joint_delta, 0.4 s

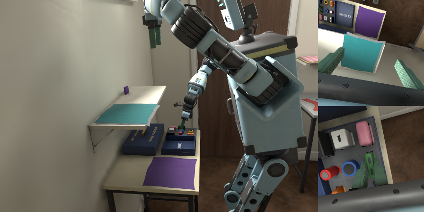R joints 87 66 -123 115 -141 45 76, 370 -353 51, 31 1 -95, -1 -100 -1, 14. L joints 144 20 -89 72 -55 115 -120, 416 115 656, 0 0 -100, 0 100 0, 110. Torso joints 500. Base. Camera 230 1091 751, 18 -92 -35, -98 -17 -8

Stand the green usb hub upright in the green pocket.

R490495501492492495506498
